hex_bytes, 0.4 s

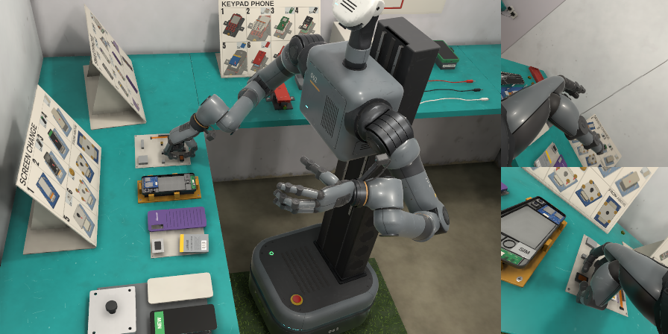R -147 1151 1272, 1 100 0, -100 1 -3, 8, tips 17 29 108, 25 63 109, 6 44 75, -13 40 66. L 155 783 826, -86 -10 50, 50 1 87, 96, tips 17 13 122, 29 -106 124, 6 -107 125, -18 -107 121. Base. Camera 1164, 5 68 73, 100 -7 0

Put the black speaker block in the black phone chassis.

800800800800800800FDF7FF8348007FA7B57FE800800800800800800800800800800800800000800800800800800800800800800800800800800800800
